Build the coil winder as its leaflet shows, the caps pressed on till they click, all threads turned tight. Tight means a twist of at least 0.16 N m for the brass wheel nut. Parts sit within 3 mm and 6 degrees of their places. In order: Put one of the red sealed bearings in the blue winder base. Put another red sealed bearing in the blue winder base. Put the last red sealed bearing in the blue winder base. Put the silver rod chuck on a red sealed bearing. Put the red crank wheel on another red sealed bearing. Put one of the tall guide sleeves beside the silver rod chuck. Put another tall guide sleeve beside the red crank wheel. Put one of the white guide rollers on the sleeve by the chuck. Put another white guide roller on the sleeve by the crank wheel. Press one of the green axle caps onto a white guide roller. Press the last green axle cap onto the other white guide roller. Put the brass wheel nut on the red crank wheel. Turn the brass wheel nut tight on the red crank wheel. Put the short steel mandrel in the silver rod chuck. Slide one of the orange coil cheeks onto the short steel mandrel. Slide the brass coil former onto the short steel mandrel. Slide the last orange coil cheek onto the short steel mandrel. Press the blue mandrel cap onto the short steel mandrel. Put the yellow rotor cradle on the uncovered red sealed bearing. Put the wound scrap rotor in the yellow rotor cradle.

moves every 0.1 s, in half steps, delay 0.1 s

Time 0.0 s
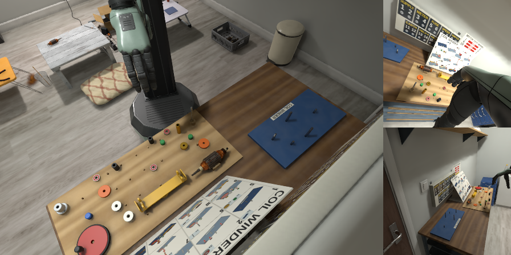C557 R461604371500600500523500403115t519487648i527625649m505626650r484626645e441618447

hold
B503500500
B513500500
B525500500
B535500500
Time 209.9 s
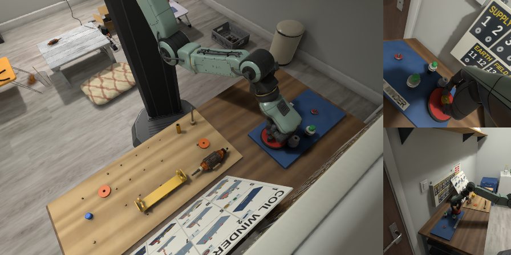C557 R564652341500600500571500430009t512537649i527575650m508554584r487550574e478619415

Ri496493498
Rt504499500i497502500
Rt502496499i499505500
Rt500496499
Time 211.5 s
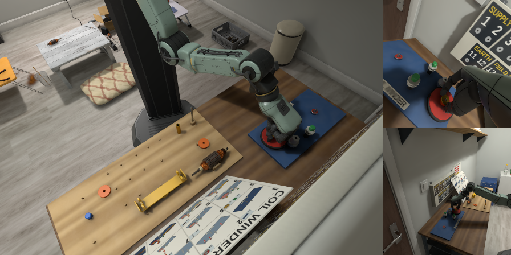C557 R564652341500600500571500430003t505540649i534571650m508554584r487550574e478619415

Rt512505498i493496498
Rt512506498i493495498
Rt511507498i494494498
Rt509509498i495493498
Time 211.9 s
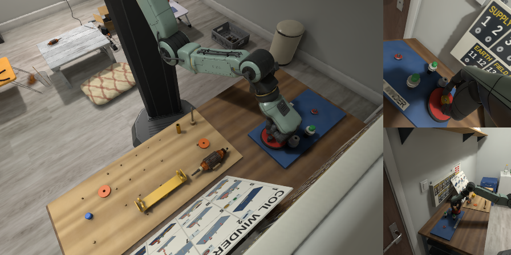C557 R564652341500600500571500430009t514536649i525575650m508554584r487550574e478619415

Rt505500500i497501500
Rt503497500i499504500
Rt502496499i500505499
Rt497497499i503503499
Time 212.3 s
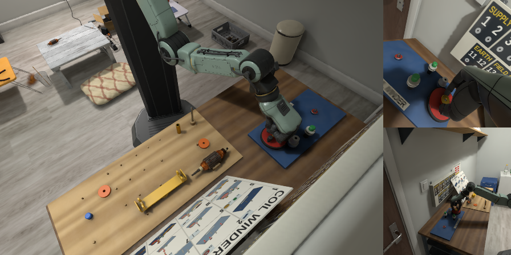C557 R564652341500600500571500430014t519533649i521579650m508554584r487550574e478619415

Rt490500500i509500500
Rt484505500i514495500
Rt484509500i514492500
Rt492509500i508492500
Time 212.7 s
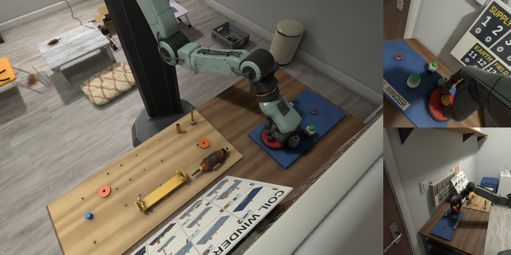C557 R564652341500600500571500430012t506534648i534578650m508554584r487550574e478619415

Rt500509499i500492499
Rt507510499i495491498
Rt508509499i495491498
Rt508505500i496495499
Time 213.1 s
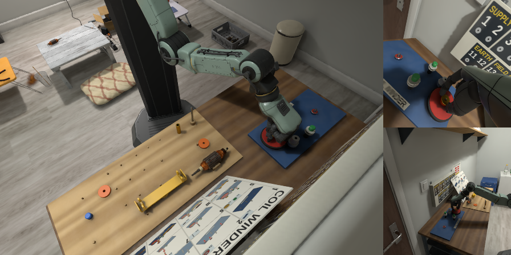C557 R564652341500600500571500430000t503543648i536569649m508554584r487550574e478619415

Rt509505500
Rt510504499i495496498
Rt511504499i494497498
Rt512505498i493496497
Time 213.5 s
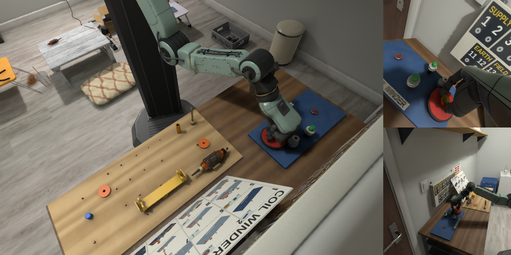C557 R564652341500600500571500430003t506540648i533571650m508554584r487550574e478619415

Rt512506498i493495498
Rt511507498i493494498
Rt510508498
Rt509509498i497493498
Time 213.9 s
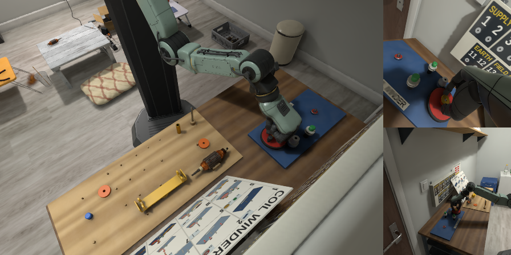C557 R564652341500600500571500430010t515536649i524576650m508554584r487550574e478619415

Rt505498500i498503500
Rt503496500i499505500
Rt501496500i501505500
Rt493499500i506502500
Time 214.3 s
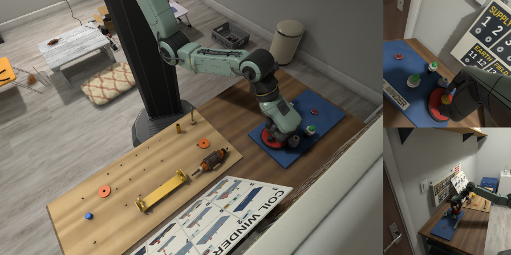C557 R564652341500600500571500430015t519533649i521580650m508554584r487550574e478619415

Rt486503500i512497500
Rt484508500i515492500
Rt489509499i511491499
Rt497509499i503492499
